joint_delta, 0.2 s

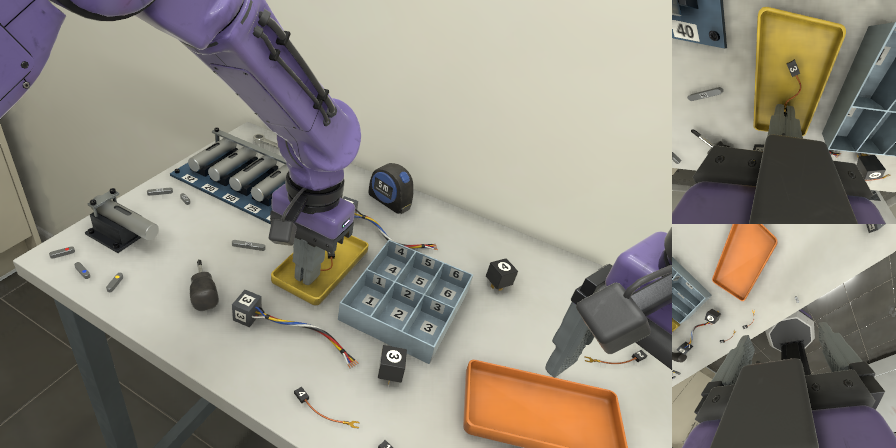R joints 133 5 48 77 117 88 -159, 535 -23 216, 0 0 -100, 0 -100 0, 94. L joints 129 11 -10 88 13 -48 19, 535 370 21, -2 0 -100, 38 -93 -1, 3. Torso joints 748. Base. Camera 221 -66 544, 49 60 -63, 81 -58 8

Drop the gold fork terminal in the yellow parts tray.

L501499500500500499501503 B500500500
